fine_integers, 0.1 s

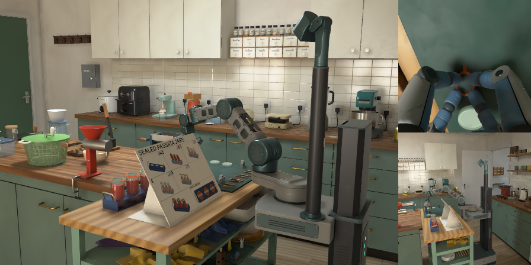R 677 -196 25, 0 0 -100, -52 85 0, 23, tips 0 -20 156, 21 0 156, 0 21 156, -20 0 156. Base. Camera -393 1576 578, 49 -86 -17, -87 -49 1
67697,-19638,2542,-8469,30207,-32,2259,0,-2021,15640,2092,0,15564,0,2137,15563,-1957,0,15575,0,0,0

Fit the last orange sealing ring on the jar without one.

67705,-19641,3430,-8456,30189,-15,758,0,-1865,15576,1814,0,15447,0,1815,15508,-1632,0,15467,-3,1,1
